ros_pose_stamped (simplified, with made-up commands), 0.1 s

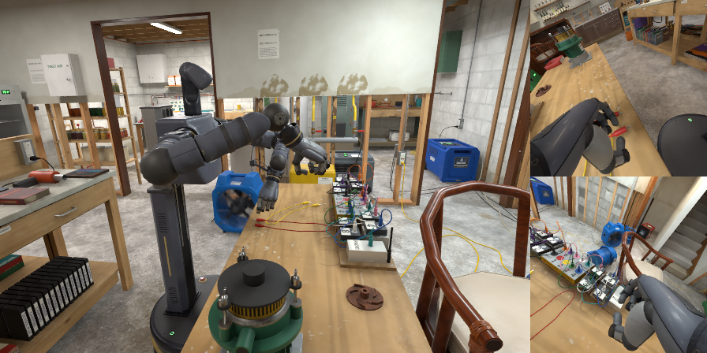R 540 -330 272, -4 27 -96, 99 17 0, 7, tips 17 31 106, 18 63 108, 7 43 74, -10 40 66, -22 39 60. L 330 -80 36, -28 1 -96, 1 100 1, 11, tips 18 -29 106, 18 -65 108, 6 -44 75, -10 -40 66, -21 -39 60. Base. Camera 549 -1171 532, -16 94 -30, 99 16 -3
right_pose: {position: {x: 0.5403, y: -0.3302, z: 0.2721}, orientation: {x: -0.638, y: -0.758, z: -0.090, w: 0.104}}
right_gripper: {position: 0.0075}
right_thumb: {thumb_x: 0.0172, thumb_y: 0.0307, thumb_z: 0.1061}
right_index: {index_x: 0.0177, index_y: 0.0630, index_z: 0.1077}
right_middle: {middle_x: 0.0065, middle_y: 0.0434, middle_z: 0.0738}
right_ring: {ring_x: -0.0099, ring_y: 0.0401, ring_z: 0.0661}
right_little: {little_x: -0.0216, little_y: 0.0386, little_z: 0.0597}
left_pose: {position: {x: 0.3297, y: -0.0804, z: 0.0358}, orientation: {x: -0.003, y: -0.990, z: -0.003, w: 0.139}}
left_gripper: {position: 0.0108}
left_thumb: {thumb_x: 0.0179, thumb_y: -0.0286, thumb_z: 0.1065}
left_index: {index_x: 0.0178, index_y: -0.0652, index_z: 0.1076}
left_middle: {middle_x: 0.0063, middle_y: -0.0436, middle_z: 0.0747}
left_ring: {ring_x: -0.0097, ring_y: -0.0400, ring_z: 0.0659}
left_little: {little_x: -0.0212, little_y: -0.0389, little_z: 0.0596}
base: {forward: 0.0000, left: 0.0000, turn_left: 0.000}

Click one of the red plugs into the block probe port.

right_pose: {position: {x: 0.5403, y: -0.3299, z: 0.2723}, orientation: {x: -0.638, y: -0.758, z: -0.090, w: 0.104}}
right_gripper: {position: 0.0080}
right_thumb: {thumb_x: 0.0177, thumb_y: 0.0313, thumb_z: 0.1062}
right_index: {index_x: 0.0176, index_y: 0.0627, index_z: 0.1077}
right_middle: {middle_x: 0.0065, middle_y: 0.0435, middle_z: 0.0740}
right_ring: {ring_x: -0.0100, ring_y: 0.0400, ring_z: 0.0655}
right_little: {little_x: -0.0214, little_y: 0.0385, little_z: 0.0597}
left_pose: {position: {x: 0.3307, y: -0.0823, z: 0.0327}, orientation: {x: -0.002, y: -0.990, z: -0.003, w: 0.139}}
left_gripper: {position: 0.0109}
left_thumb: {thumb_x: 0.0179, thumb_y: -0.0284, thumb_z: 0.1065}
left_index: {index_x: 0.0178, index_y: -0.0653, index_z: 0.1075}
left_middle: {middle_x: 0.0063, middle_y: -0.0437, middle_z: 0.0756}
left_little: {little_x: -0.0210, little_y: -0.0389, little_z: 0.0597}
